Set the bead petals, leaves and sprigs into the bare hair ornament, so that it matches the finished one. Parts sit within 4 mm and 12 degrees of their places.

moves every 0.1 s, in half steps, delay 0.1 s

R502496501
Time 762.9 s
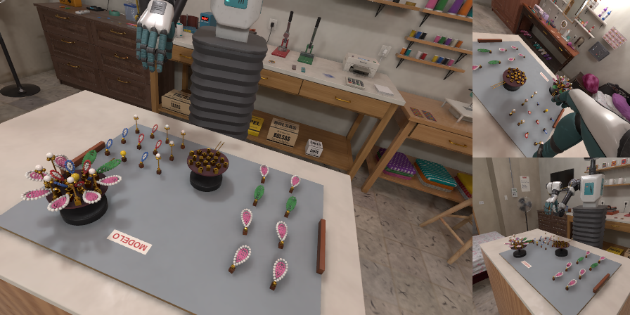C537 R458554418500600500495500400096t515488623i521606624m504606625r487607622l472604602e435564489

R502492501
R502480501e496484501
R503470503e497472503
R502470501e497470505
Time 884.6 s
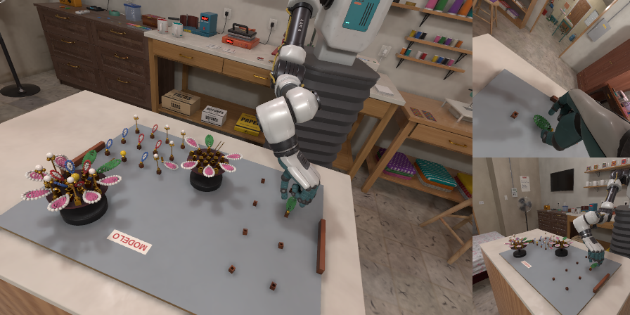C537 R554606355499600491589497455019t515523625i515570626m507544574r491540565l479539559e551558444

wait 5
R502496501
hold
R503498503
R502500506500498500500
R502504506
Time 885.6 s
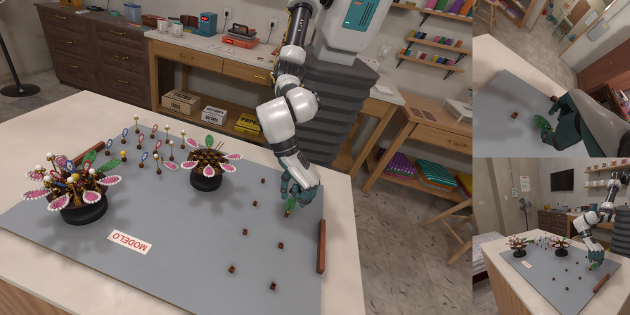C537 R554606355499600491589497455019t515523625i515570626m507544574r491540565l479539559e551558444

R501506504502500499500
R503508503
R502508501
R503508503
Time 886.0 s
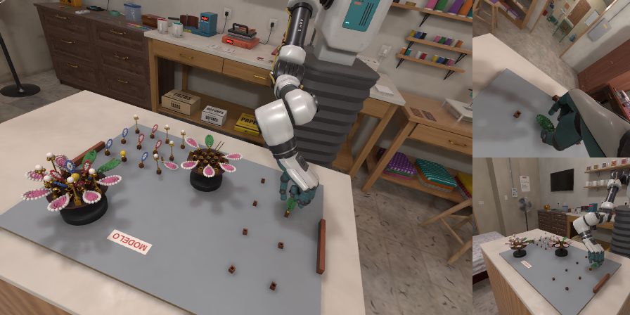C537 R554608355499600492589497455019t515523625i515570626m507544574r491540565l479539559e551558444

R502504501
R502502501
R501500502
hold
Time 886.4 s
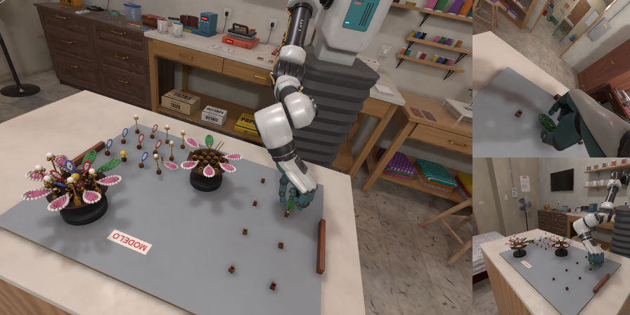C537 R554609355499600492589497455019t515523625i515570626m507544574r491540565l479539559e551558444

hold
Rt500505500i500493500
hold
Rt500505500i500493500
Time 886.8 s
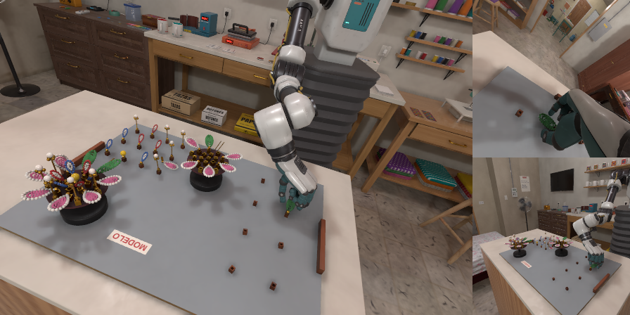C537 R554610355499600492589497455013t515526625i515566626m507544574r491540565l479539559e551558444

Rt500505500i500492500
Rt500502499i500496499
Rt500503499i500495498m500500499r500500499l500500499
Rm500500498r499500498l500500498
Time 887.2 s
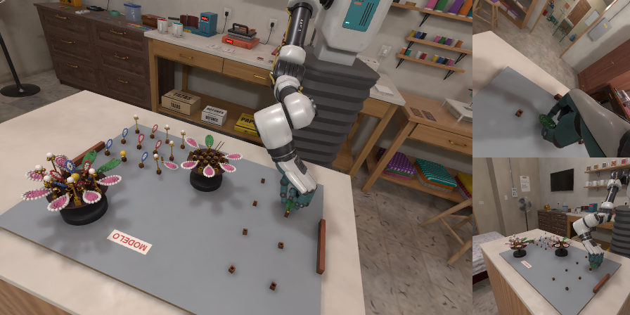C537 R554610355499600492589497455011t515527625i515562626m507544574r491540565l479539559e551558444

Rm500500497
Ri500498499r500500498
hold
hold
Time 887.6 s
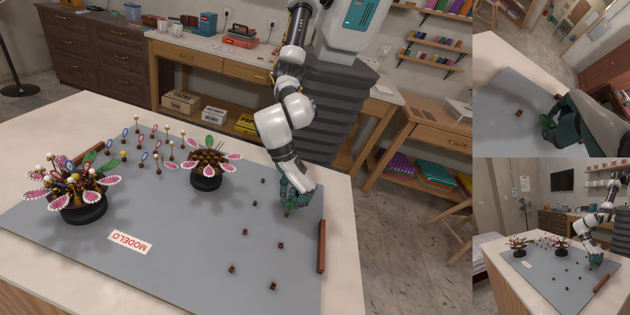C537 R554610355499600492589497455010t515528624i515562625m507544571r490540563l478539557e551558444

R504496499505502503500
R505494496512504507500
R505492496510504506500
hold
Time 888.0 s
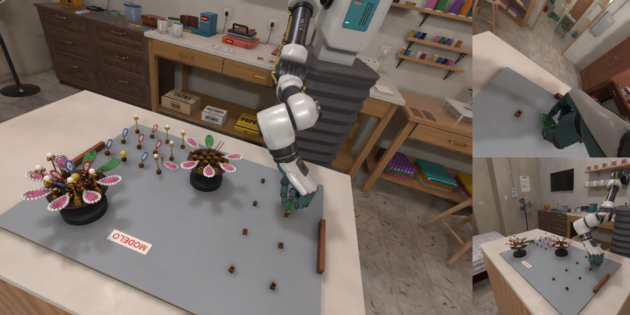C537 R554609355496600498588502453010t515528624i515561625m507544571r490540563l478539557e552556441

R502492501
R503488503
R502482501
R502476501
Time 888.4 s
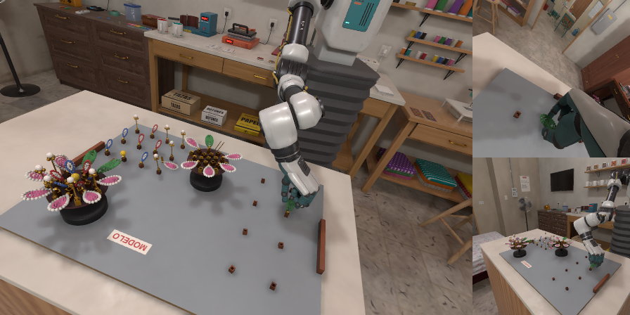C537 R554608355496600498588502453011t515527624i515562625m507544571r490540563l478539557e553556441

R497466505500502500500
R489462513i500498500m500500499l501500499
R469456523500504500500
R451450532500508500500t500503501i500498501m499500503r500500503l500500502
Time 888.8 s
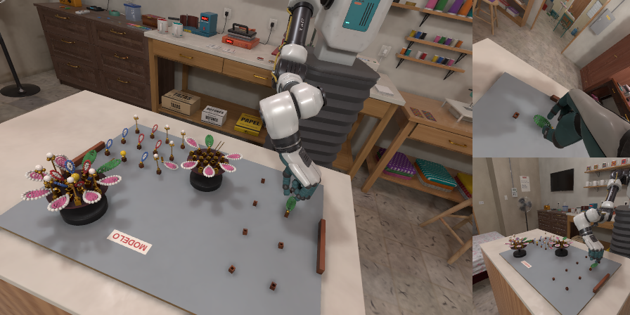C537 R553602356496600498588502452007t515530624i516560625m507544571r490540563l479539557e552557442

R432444546500512500500i500497501l500500503
R423442552502512499500t500504500i500497500
R420442555502512499500t500506500i501494500
R434448545502512499500t500506500i501494500
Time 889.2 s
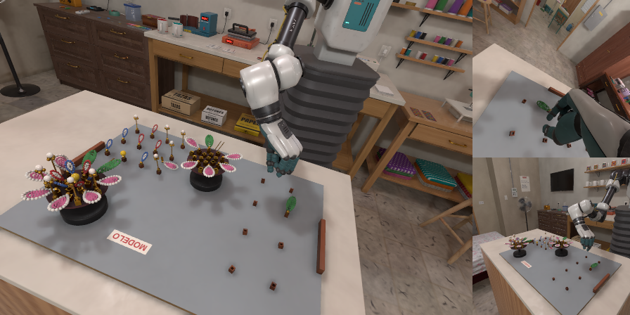C537 R538591366496600498584502445002t515534625i516557626m506544574r490540566l479539560e540560450

R466470526t500505500
Rt500505500
Rt500502499i500497499
Rt500504499i501495499m501500499r500500499l500500499
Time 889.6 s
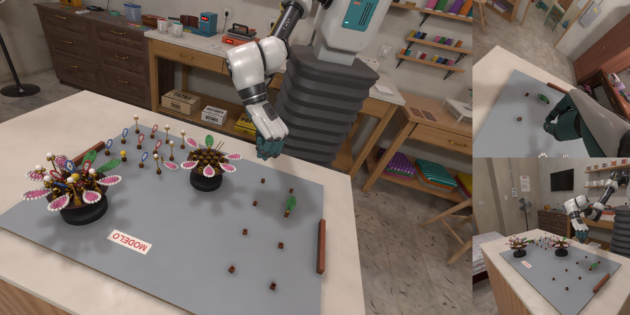C537 R531586370497600499581502442000t515539625i517552626m506544574r490540566l479539560e531560455

R501496502m501500498r500500498l500500498
Rt500504499m500500497r500500497
Ri500497499l500500498
Ri500499500m500500499r500500499
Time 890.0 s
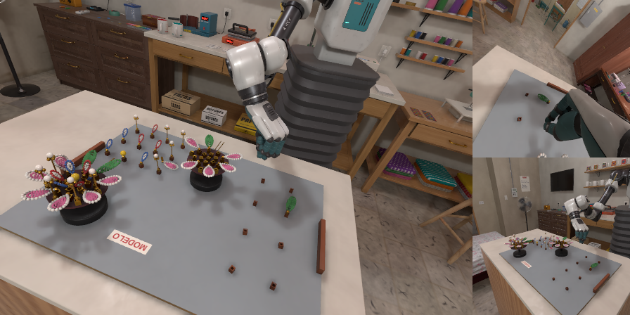C537 R531586370496600499581502442000t515539625i517550625m506544571r490540563l478539558e531560455

Rm500500501r500500501l501500500
Rt500505499i500498499
Rt500505499i500496499m500499500r499500500
R506498500m500500499l500500499
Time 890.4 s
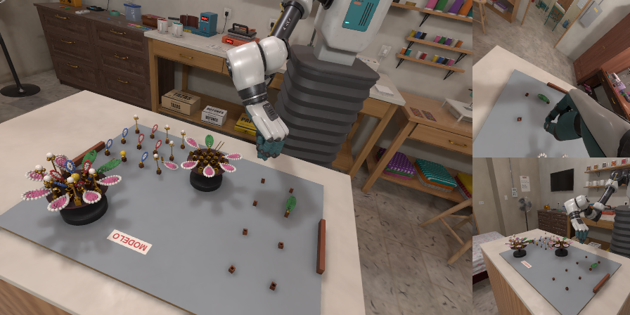C537 R531586370496600499581503442000t515540625i517551626m506544572r490540564l479539558e531560455

R510502497498498501500
R525516487498496499500t500502499i500498499
R547534475495492497500t500494500i499506501m500500501r500500501l500500501
R561542467495488495500t500486500i498518501m500500503r500500502l500500502
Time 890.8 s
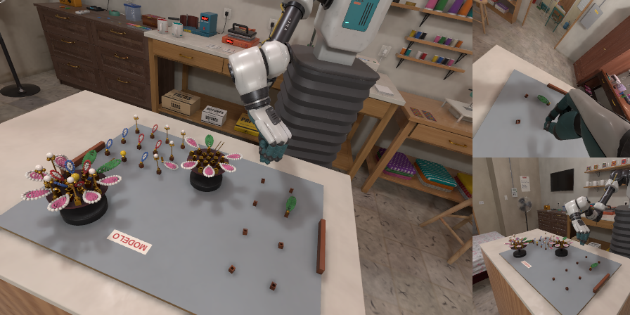C537 R536590367498600498583501444000t515539625i516553626m506544571r490540563l479539557e536561453

R557538468495488497500t500484500i498520501
R548534472495490497500i499513499r500500502l500500502
R545532475495492497500m500500501l501500501
R545534475493492498500
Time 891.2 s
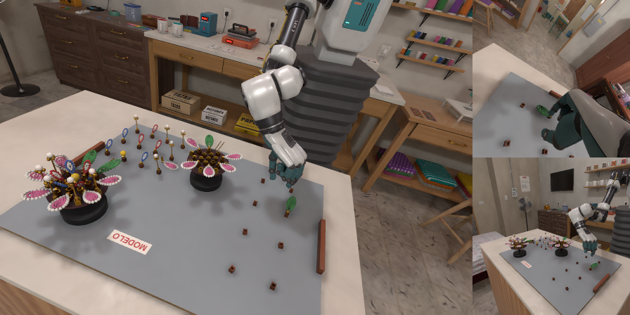C537 R546598360501600495587497451018t514524625i515570626m506544574r490540566l478539559e544560448

R549538474493492498500
R542534478496492499500
R525520487498496499500
R509506495
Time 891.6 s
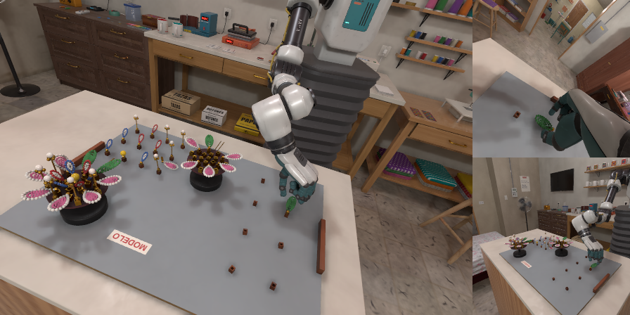C537 R554606355502600492589494455019t515523625i515570625m506544574r490540566l479539559e550558444

R502498501
hold
hold
hold
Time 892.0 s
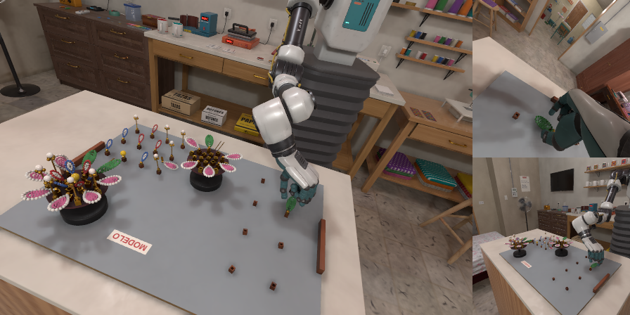C537 R554606355502600491589494455019t515523625i515570625m506544574r490540566l479539559e550558444

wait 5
R502500501
R503502503501500502500
R503504503
R503506503499500502500
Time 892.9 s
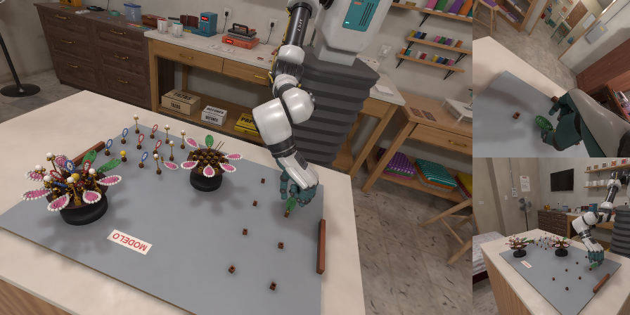C537 R554606355502600492589494455019t515523625i515570625m506544574r490540566l479539559e550558444

R501508502
R501508502
R501506502
R502504501
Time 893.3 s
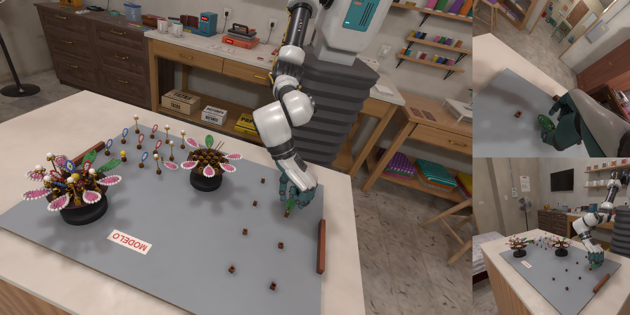C537 R554609356501600491589495455019t515523625i515570625m506544574r490540566l479539559e550558444

R502502501
hold
hold
Rt500506500i500495500
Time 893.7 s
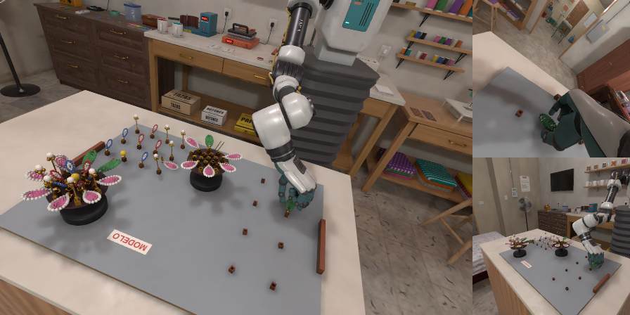C537 R554610356501600491589495455019t515523625i515570625m506544574r490540566l479539559e550558444

hold
Rt500506500i500494500
Rt500505500i500494500
Rt501500500i500496500
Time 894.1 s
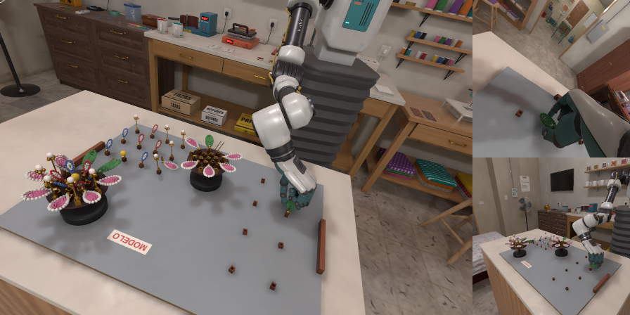C537 R554610356501600491589495455011t515529625i515565626m506544574r490540566l479539559e550558444

Rt501503499i501497499m500500499r500500499l500500499
Rm500500498r500500498l500500498
Rt500507499i500496499m500500497
Rt500506499r500501498l500500498
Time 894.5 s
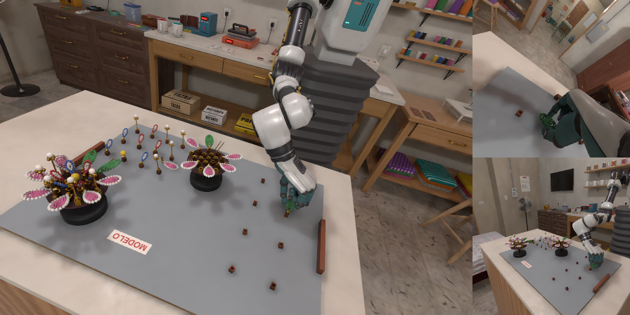C537 R554610355501600491589495455010t515529624i515564625m506544573r490540564l479539558e550558444

hold
hold
R502496499506498500500
R501494498513496501500
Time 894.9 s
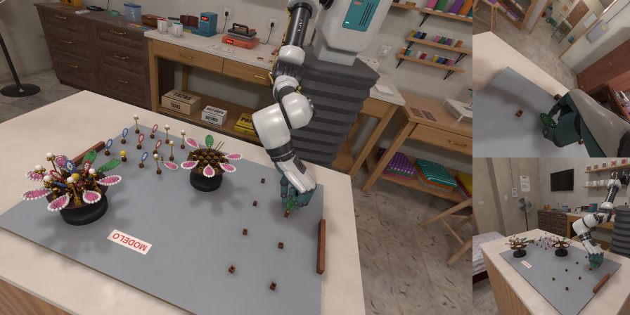C537 R554610356501600492589495455009t515530625i515564626m506544571r490541563l478539557e550558444

R501492498
hold
R501492504
R501488502500500500500
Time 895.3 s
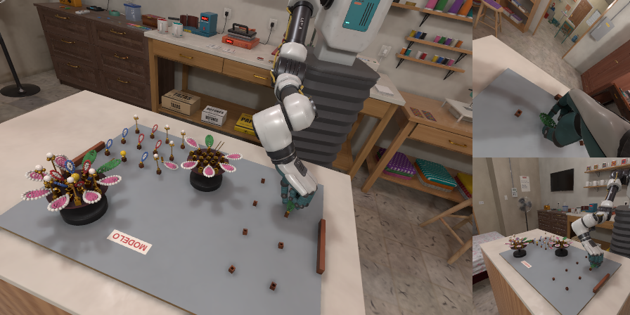C537 R554609355501600497590498456008t515531624i515564626m506544571r490541563l478539557e550555441

R501482502
R501476502
R497468505
R491462511500502500500
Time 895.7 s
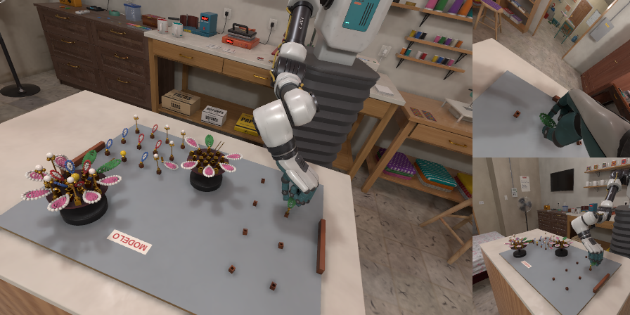C537 R554606355501600497590498456008t515531624i515564626m506544571r490541563l478539557e550555441

R471456523500504500500
R452450536502508499500
R432444546502512499500
R423442552502512499500
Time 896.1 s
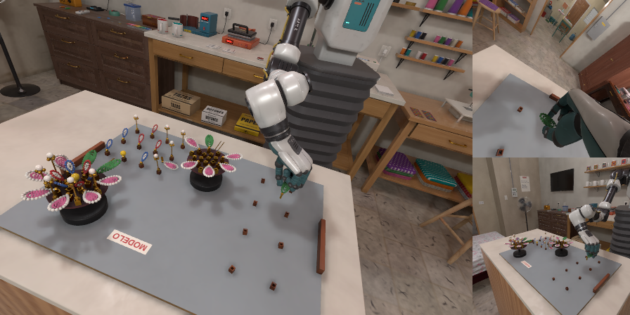C537 R546597360501600497588498453008t515531624i515564626m506544571r490541563l478539557e545558445

R418440556500512500500
R420442555500512500500
R420450555502514499500
R419460553501514498500
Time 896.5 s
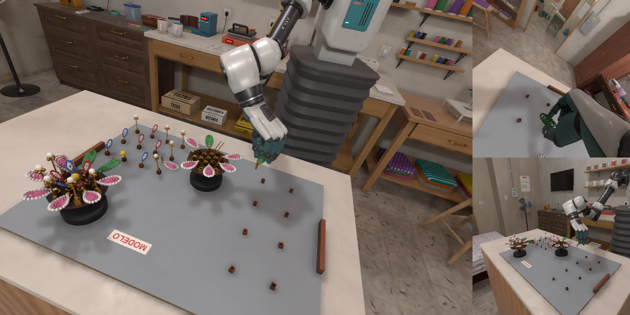C537 R529585371501600497583498445008t515531624i515564626m506544571r490541563l478539557e529560456

R421484553501512498500
R426508549502512499500
R439520542500510500500
R457522531500508500500
